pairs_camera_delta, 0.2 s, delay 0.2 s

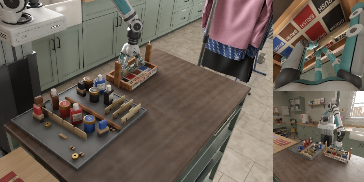R -49 -131 1510, -17 86 48, -82 -39 41, 14, tips 0 -15 147, 107 -35 134, 9 12 146, -9 12 146, -110 -36 132. Base. Camera 1683, 9 -82 -57

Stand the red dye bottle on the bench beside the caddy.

position x=+7 y=-78 z=-58 grip=+15 thumb thumb_x=+0 thumb_y=-8 thumb_z=+0 index index_x=+4 index_y=-2 index_z=-4 middle middle_x=+4 middle_y=+6 middle_z=+0 ring ring_x=-4 ring_y=+6 ring_z=+0 little little_x=-4 little_y=-1 little_z=-4 | base forward=+0 left=+0 turn_left=+0.0
